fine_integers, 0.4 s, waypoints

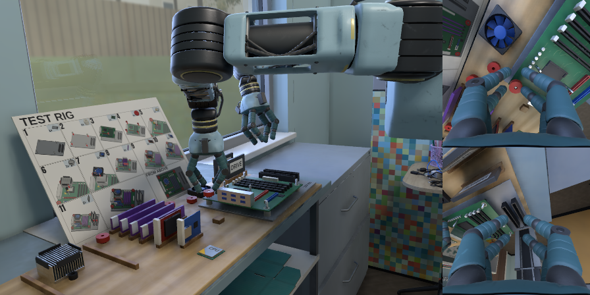R 491 -141 133, -35 14 -93, -38 -92 0, 23, tips 19 -20 131, 19 19 131, -19 19 131, -19 -19 131. L 512 108 65, 3 -5 -100, -84 -54 0, 15, tips 18 15 131, 19 -15 131, -19 -25 134, -19 16 131. Base. Camera -5 783 342, 56 -80 -22, -82 -56 -5
49078,-14140,13291,-29538,5872,5769,2300,1864,-1984,13097,1857,1935,13094,-1857,1889,13067,-1857,-1891,13087,51187,10773,6468,27302,-14825,816,1461,1849,1543,13077,1857,-1537,13114,-1857,-2471,13428,-1857,1579,13119,0,0,0

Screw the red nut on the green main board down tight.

49051,-14097,13339,-29551,5879,5759,2315,1863,-1991,13094,1857,1917,13099,-1857,1918,13030,-1857,-1844,13041,51931,12170,6597,31333,-1316,1080,1487,1849,1555,13074,1857,-1561,13110,-1857,-1576,13140,-1857,1603,13114,-5,-3,2
